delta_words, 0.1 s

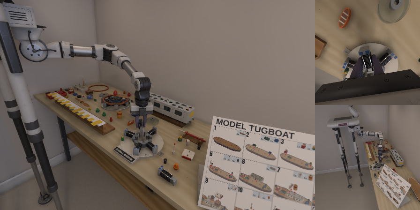R -54 439 692, -1 100 -1, 97 1 25, 27. Base. Camera 501, 3 41 91, 100 -8 0

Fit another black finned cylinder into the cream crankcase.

R down 1 near 3 cw 1 close 9 B500500500
